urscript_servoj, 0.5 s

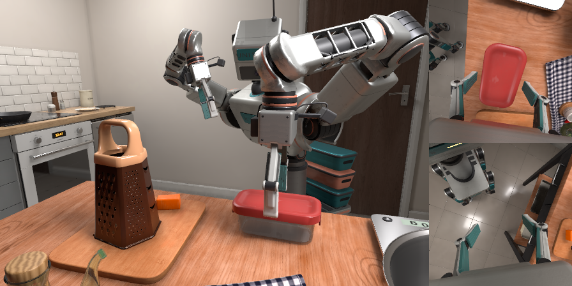R joints 148 5 -78 86 -89 114 -117, 462 85 180, -17 21 -96, 21 96 17, 110. L joints 24 132 -4 95 -76 93 108, 537 579 75, 1 0 -100, 71 71 0, 116. Torso joints 105. Camera 863 1011 315, -40 -89 -23, -91 41 -2
servoj([2.5764, 0.0874, -1.3596, 1.4979, -1.5477, 1.9868, -2.0393]) # right
rq_move(60) # right
servoj([0.4144, 2.2974, -0.0767, 1.6622, -1.3326, 1.6190, 1.8882]) # left
rq_move(50) # left
set_torso([0.105])

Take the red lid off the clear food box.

servoj([2.3215, 0.1672, -1.2371, 1.5103, -1.5037, 1.7181, -1.7113]) # right
servoj([0.4120, 2.2885, -0.0802, 1.6732, -1.3369, 1.6030, 1.9021]) # left
rq_move(101) # left
